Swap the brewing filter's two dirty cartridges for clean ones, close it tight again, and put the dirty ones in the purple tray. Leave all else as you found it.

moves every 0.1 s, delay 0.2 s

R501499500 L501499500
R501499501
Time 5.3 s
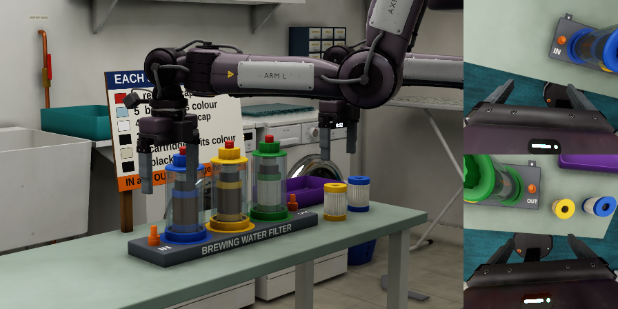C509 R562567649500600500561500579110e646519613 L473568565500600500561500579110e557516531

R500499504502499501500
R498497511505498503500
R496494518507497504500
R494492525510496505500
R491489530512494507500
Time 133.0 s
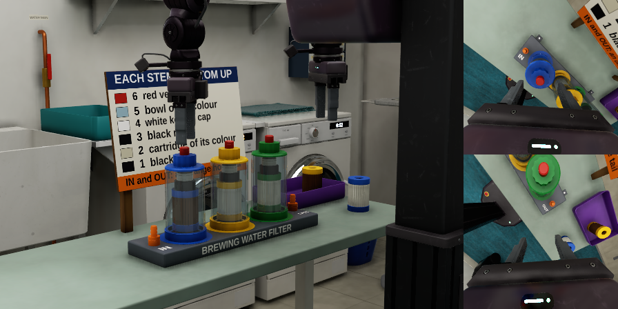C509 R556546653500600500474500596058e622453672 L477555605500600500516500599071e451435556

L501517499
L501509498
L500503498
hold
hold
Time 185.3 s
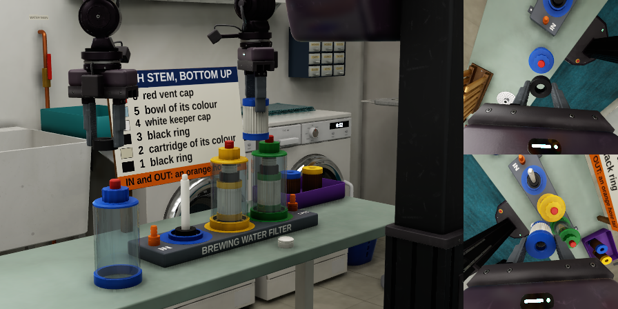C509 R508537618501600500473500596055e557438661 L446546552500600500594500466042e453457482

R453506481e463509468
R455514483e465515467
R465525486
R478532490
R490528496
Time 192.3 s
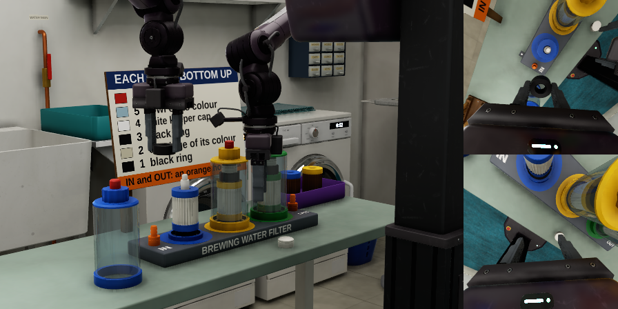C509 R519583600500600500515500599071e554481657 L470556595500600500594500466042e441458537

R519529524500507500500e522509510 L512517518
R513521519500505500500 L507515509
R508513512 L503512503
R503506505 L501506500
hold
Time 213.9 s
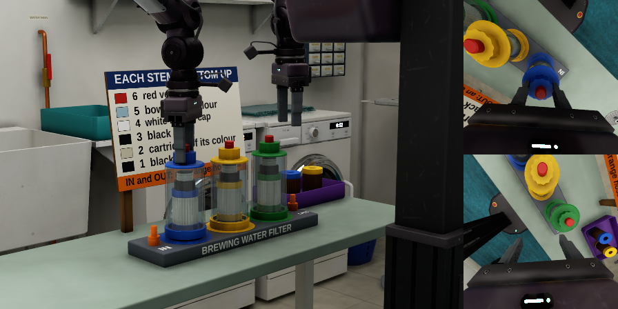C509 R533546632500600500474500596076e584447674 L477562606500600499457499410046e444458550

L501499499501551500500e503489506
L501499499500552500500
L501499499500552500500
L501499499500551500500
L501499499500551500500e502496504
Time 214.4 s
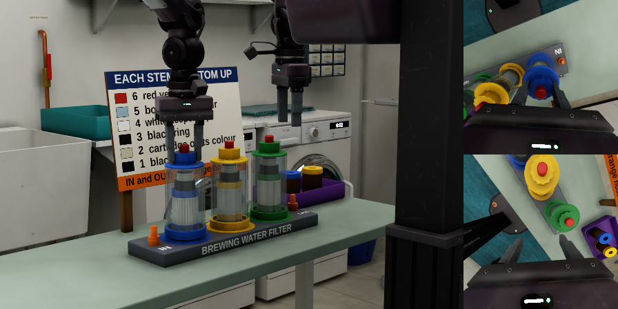C509 R533546632500600500474500596076e584447674 L477562606499600499401499486046e446452553

L501499499500551500500
L501499499500551500500e499501499
L501499499500551500500
L501499499500552500500e501499502
L501499499500552500500e501500502
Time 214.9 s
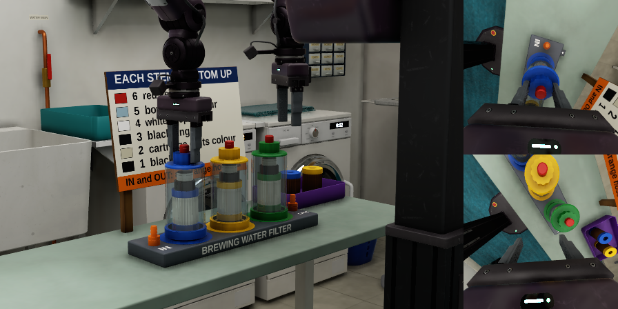C509 R533546632500600500474500596076e584447674 L477562606499600500433499574046e446450554

L501499499500551500500
L501499499500551500500
L501499499500543500500
L501499499500523500500
L501499499500507500500
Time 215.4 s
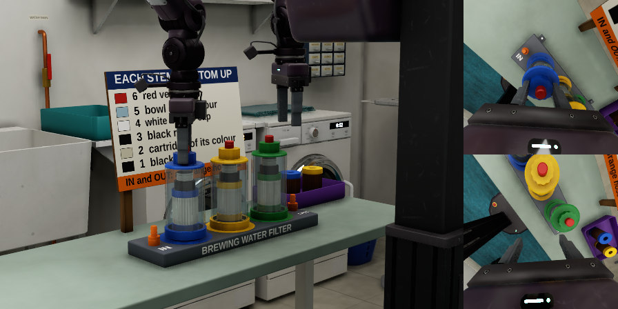C509 R533546632500600500474500596076e584447674 L477562606500600501523500597046e447446555

hold
hold
L501499499500500500520
hold
hold
hold
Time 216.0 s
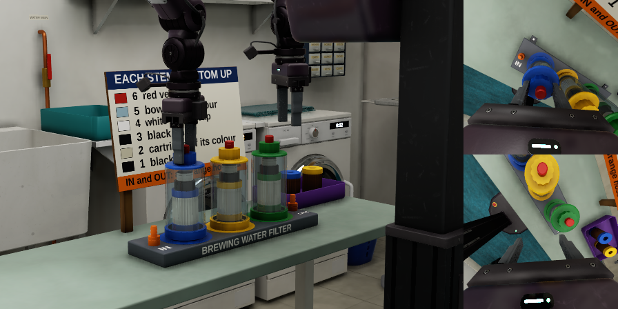C509 R533546632500600500474500596076e584447674 L477562606500600501536500593046e448446556

hold
hold
L500500499500491500500
L500500499500471500500
L501499499500455500500
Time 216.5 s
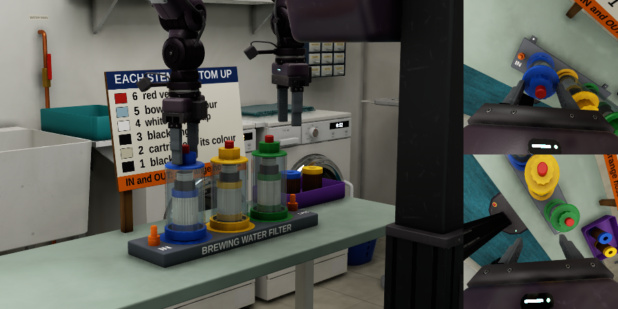C509 R533546632500600500474500596076e584447674 L477562606500600500531500595066e447446555

L501499499500450500500
L500500499500449500500
L500500499500449500500
L501499499500449500500
Re500500500 L501499499500449500500e499510497
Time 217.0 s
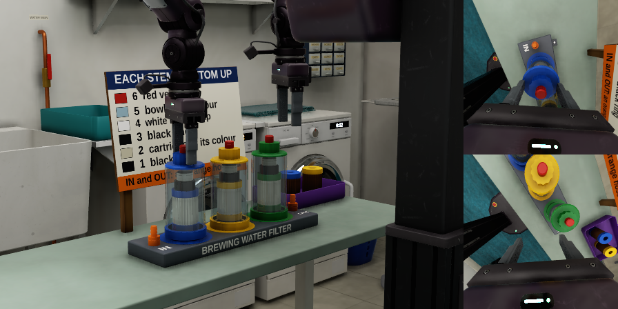C509 R533546632500600500474500596076e584447674 L477562606500600500442500582066e445454552

L501499499500448500500
L501499499500448500500
L501500499500449500500
L500500499500449501500
L500499500500448500500e500509498
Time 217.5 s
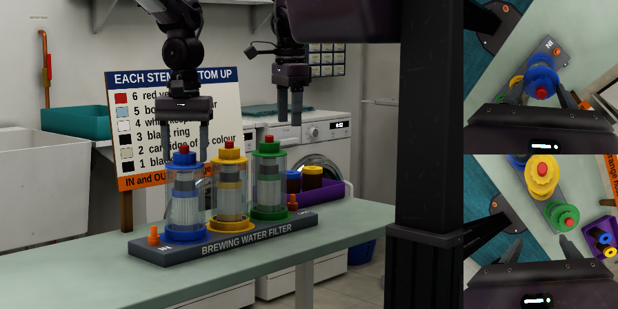C509 R533546632500600500474500596076e584447674 L477562606500600500400500497066e444460549

L501499500500449500500
L501500499500449500500
L501500499500449500500
L501499499500449501500
L501499499500448501500e501505501
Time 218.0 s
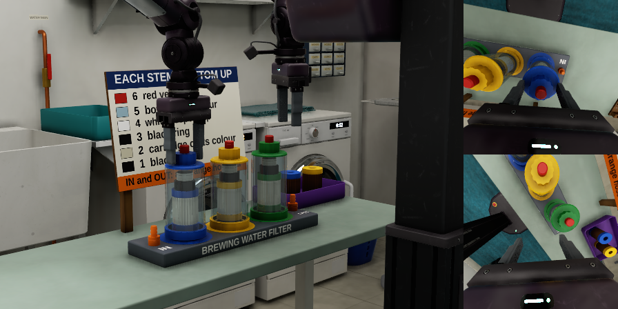C509 R533546632500600500474500596076e584447674 L477562606500600500447500415066e444466546

L501499499500448500500e500497502
L501499500500449500500
L501499499500449500500e500503499
L501500499500449500500e500498501
L501500499500449500500
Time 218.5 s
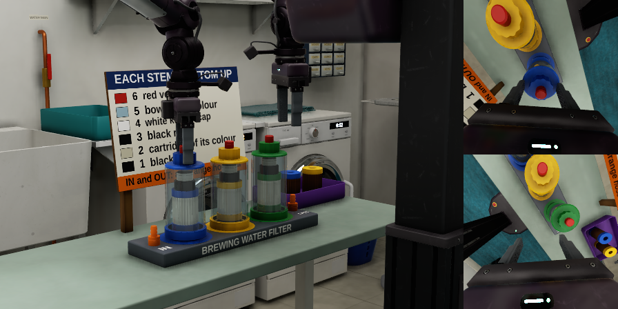C509 R533546632500600500474500596076e584447674 L477562606500600500542500409066e444467546

L501499499500448500500e500503499
L500499499500457500500e500494503
L500499500500477500500
hold
hold
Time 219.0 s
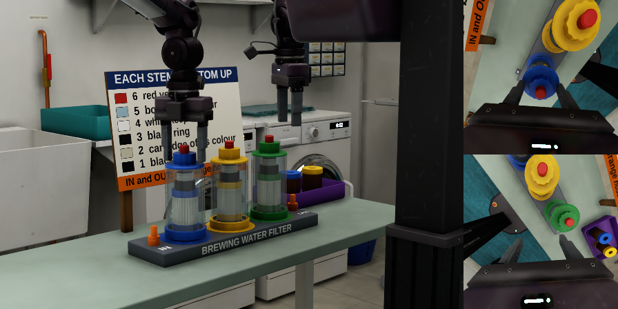C509 R533546632500600500474500596076e584447674 L477562606500600500594500466066e444466546

hold
hold
L501500498
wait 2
L501499499500500500460
L501499499500500500460
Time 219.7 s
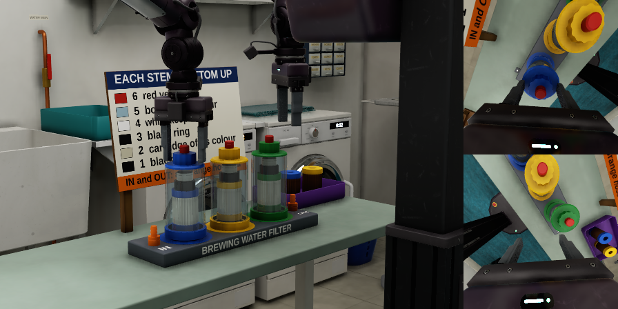C509 R533546632500600500474500596076e584447674 L477562605500600500594500467066e444466546

L501499499500500500460
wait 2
L500500499500500500460
L501500499500500500490
L501500499500500500490
L501500499500502500490
L501500499500518500500
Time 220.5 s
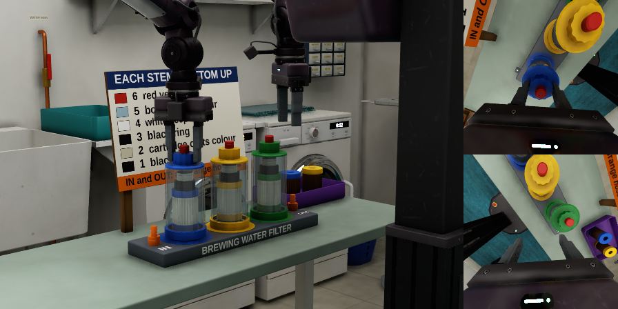C509 R533546632500600500474500596076e584447674 L477562605500600500594500467046e444466546

L501500499500538500500
L501500499500549500500e501488507
L501500499500551500500
L502500499500551500500
L502500499500552500500
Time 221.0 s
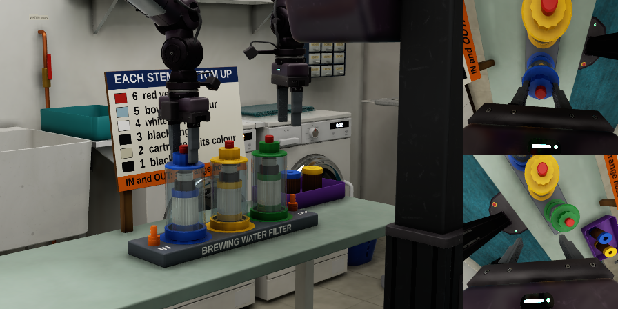C509 R533546632500600500474500596076e584447674 L477562606500600500552500415046e444462548

L502500498500552500500
L502500498500551500500e502488508
L502500498500551500500
L502500498500552500500
L502500498500552500500
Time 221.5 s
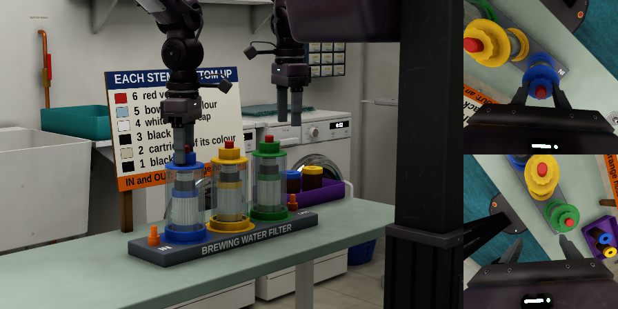C509 R533546632500600500474500596076e584447674 L477563606500600500458500409046e445456551

L502500498500551500500e503487507
L501500498500551500500
L501500498500552500500e502495504
L501500497500552500500
L501500497500551500500e501499502
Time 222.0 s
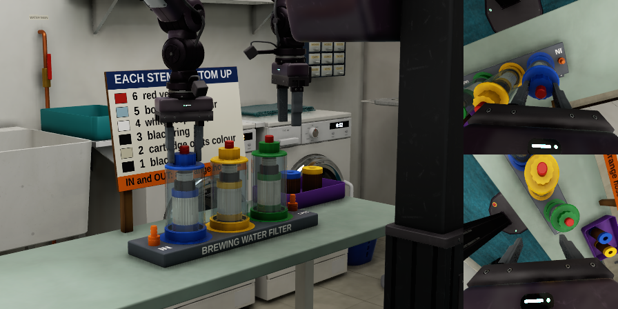C509 R533546632500600500474500596076e584447674 L477563606500600500401500486046e446451553

L501500497500552500500e499502499
L501500497500552500500e500503500
L501500498500551500500e499502499
L500500498500551500500e501502502
L500500498500551500500e501501502
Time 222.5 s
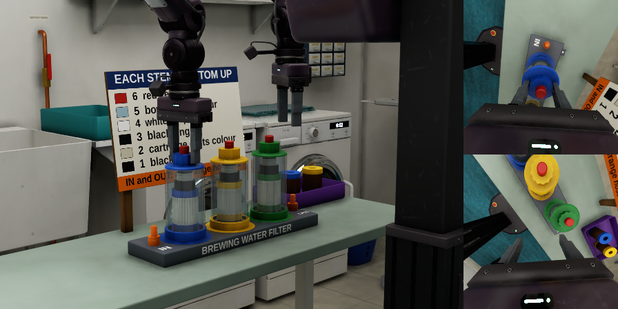C509 R533546632500600500474500596076e584447674 L477563606500600500434500575046e446450553

L500500498500551500500
L500500498500552500500
L500500498500550500500
L500500498500533500500
L500500498500513500500
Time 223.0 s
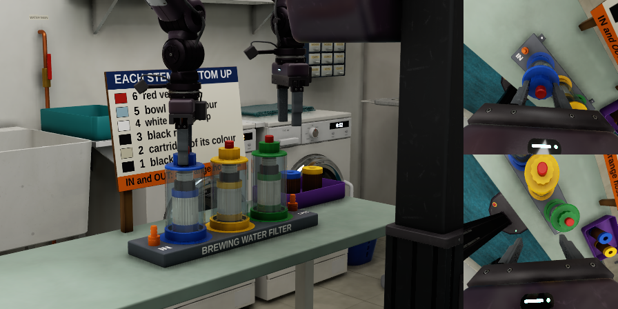C509 R533546632500600500474500596076e584447674 L477563606500600500525500597046e447447555

hold
hold
L500500498500500500520
hold
hold
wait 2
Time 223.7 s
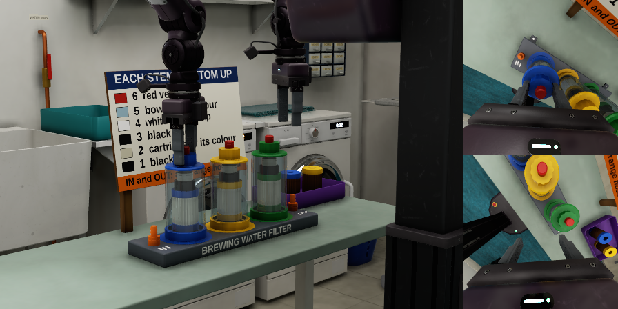C509 R533546632500600500474500596076e584447674 L477563606500600500536500593046e448446556

hold
L501499500500492500500
L501499500500472500500
L501499500500456500500
L500500499500450500500
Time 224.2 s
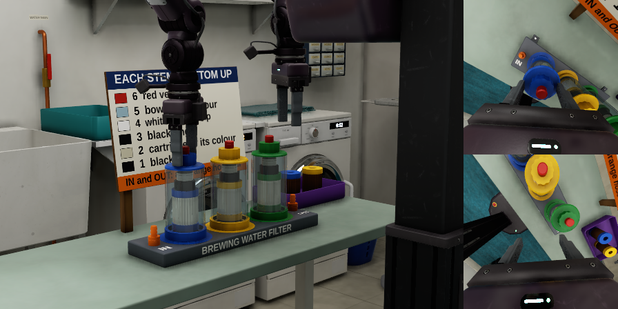C509 R533546632500600500474500596076e584447674 L477563605500600500518500598066e447447555

L500500499500449500500
L500499499500449501500
L501499499500449501500
L501500499500449500500
L501500499500450500500e498510496
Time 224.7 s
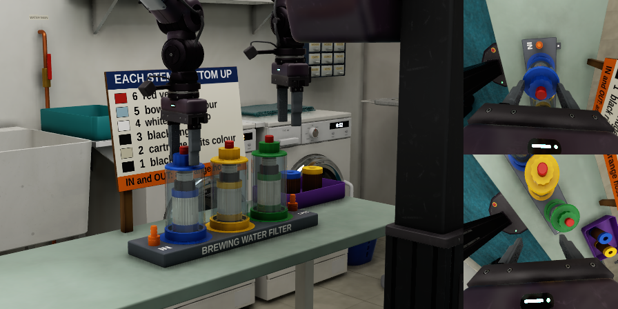C509 R533546632500600500474500596076e584447674 L477563605500600500429500570066e445455551

L501499499500450500500
L501499499500449500500
L501500499500449500500
L500500500500449500500
L500499499500450501500e500509498
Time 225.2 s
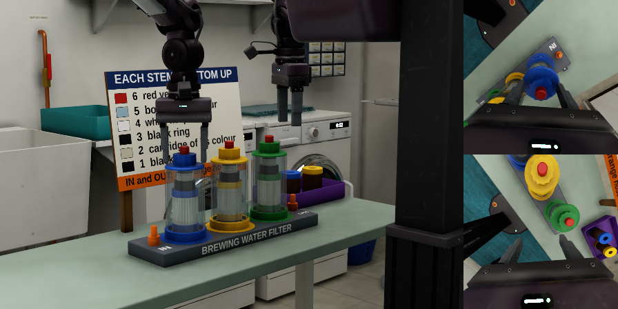C509 R533546632500600500474500596076e584447674 L477563605500600500402500481066e444462548

L501499499500450501500
L501499499500449500500
L501500499500449500500
L501500499500449500500e501507500
L501499499500449500500e500497502
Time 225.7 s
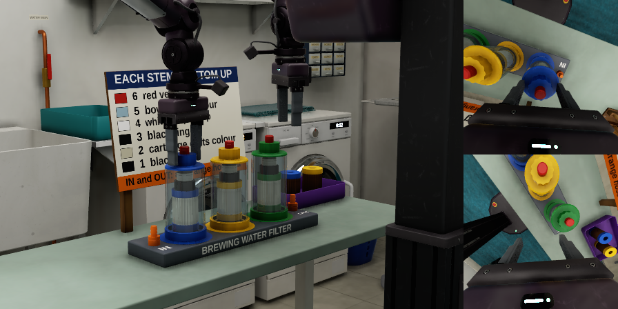C509 R533546632500600500474500596076e584447674 L477563605500600500461500408066e444467546

L501499499500450500500
L501499500500450500500e501505500
L501500499500449500500e500498501
L501499499500449500500
L501499499500450500500e501504501
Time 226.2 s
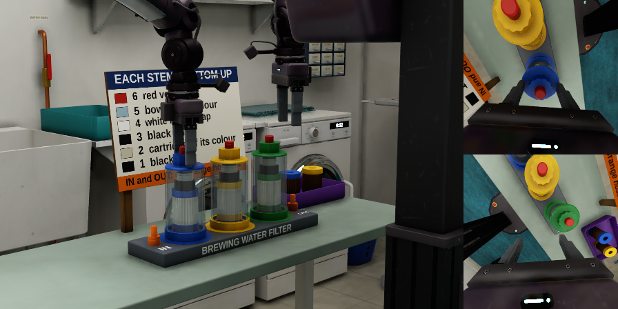C509 R533546632500600500474500596076e584447674 L477563605500600500554500416066e444467545

L500500499500458500500e500499501
L500499500500477500500
L501499499
hold
hold
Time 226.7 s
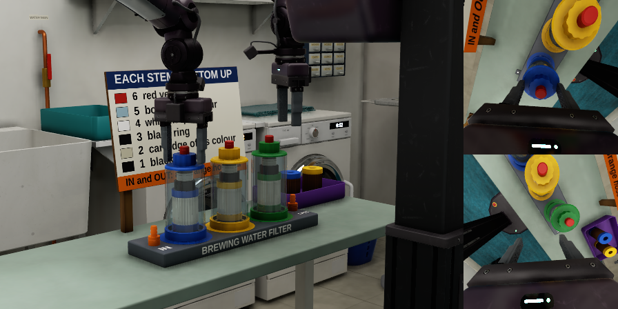C509 R533546632500600500474500596076e584447674 L477563605501600500592500460066e444467545

L501499499500500500460
L501499499500500500460
L501500500500500500460
hold
L501499499500500500460
L501499498500500500460
L501499498500500500490
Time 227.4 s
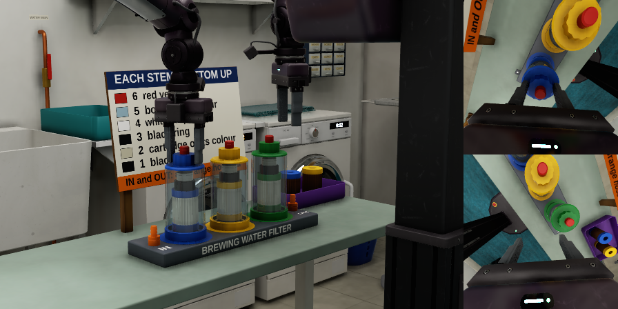C509 R533546632500600500474500596076e584447674 L477563606501600500592500460046e444468545

L501499498500500500490
L501499499500508500490
L501499499500528500500
L501499499500545500500
L501499498500550500500e501489507
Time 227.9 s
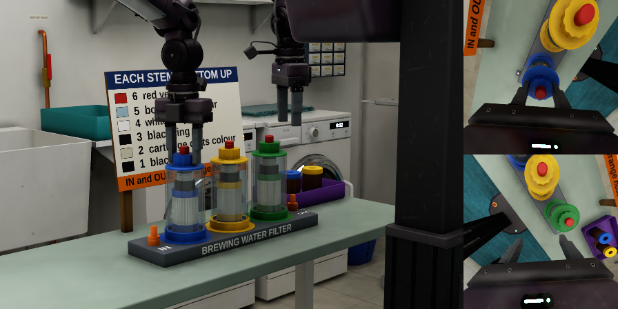C509 R533546632500600500474500596076e584447674 L477563606501600500582500443046e444467546

L501499498500550500500
L501499498500551500500
L501499498500551500500
L501499498500551500500e502489507
L501499498500551500500
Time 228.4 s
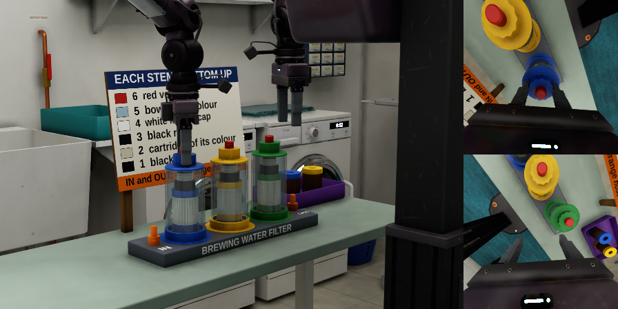C509 R533546632500600500474500596076e584447674 L477563606500600499500499400046e444462548

L501499498500551500500
L501499498500551500500e503488508
L501499498500551500500
L501499498500550500500
L501499498500551500500
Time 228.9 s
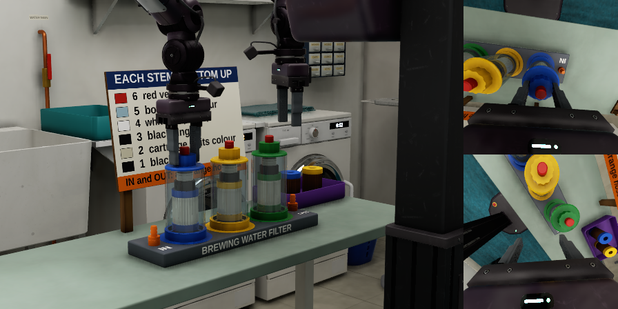C509 R533546632500600500474500596076e584447674 L477563606500600499417499444046e445455552

L501499498500551500500e504486508
L501499498500550500500e502494504
L501499498500551500500
L501499498500551500500e500503500
L501499498500546500500
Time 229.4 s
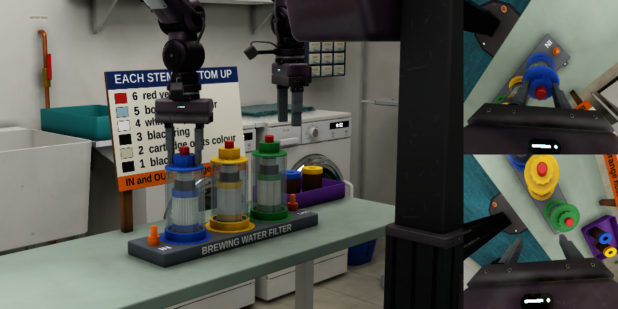C509 R533546632500600500474500596076e584447674 L477563606499600500407499537046e446450554

L501499498500533500500
L501499498500523500500
L501499498500520500500e499504499
L501499498500519500500e498508497
L501499498500519500500
